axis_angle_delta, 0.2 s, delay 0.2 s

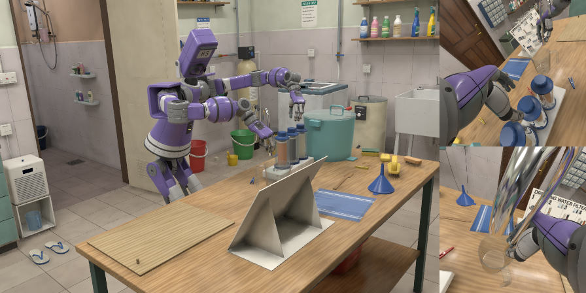R 587 -186 222, 11 24 -96, 90 -43 -1, 12, tips 15 31 124, 24 57 125, 7 57 126, -10 43 56. L 579 180 288, -9 -9 -99, -69 72 -1, 58, tips 16 -10 124, 23 -83 125, 6 -83 125, -10 -41 64. Base. Camera 1233 -1778 742, -47 84 -28, 88 48 -5

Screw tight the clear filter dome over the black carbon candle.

right position: -2.5 10.5 -0.9; rotation: 0.00 0.01 1.00 26.9; gripper: 0.0; thumb: 0.3 1.6 -0.5; index: -0.2 -0.9 -0.3; middle: -0.1 -0.8 -0.3; ring: 0.0 0.0 0.0
left position: 2.7 3.0 0.1; rotation: -0.24 0.13 0.96 37.2; gripper: 6.2; thumb: -0.1 0.2 0.0; index: 0.0 -0.2 0.0; middle: 0.0 -0.3 0.0; ring: 0.0 0.0 0.1
base: 0.0 0.0 0.0
